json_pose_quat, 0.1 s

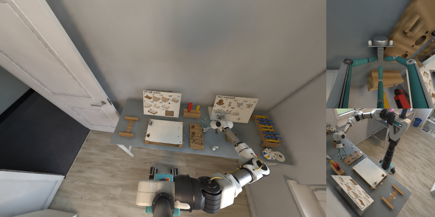R 608 -402 887, 36 43 -83, 5 87 48, 29, tips 0 -21 200, 18 10 199, -18 10 199. Base. Camera 49 -8 1984, 57 4 -82, 6 -100 -1
{"arm": {"position": [0.608, -0.402, 0.887], "rotation": [0.171, 0.071, 0.953, 0.241], "gripper": 0.029, "thumb": [0.000, -0.021, 0.200], "index": [0.018, 0.010, 0.199], "middle": [-0.018, 0.010, 0.199]}, "base": [0.000, 0.000, 0.000]}

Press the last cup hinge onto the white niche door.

{"arm": {"gripper": 0.021, "thumb": [0.000, -0.016, 0.200], "index": [0.015, 0.008, 0.199], "middle": [-0.014, 0.008, 0.199]}}
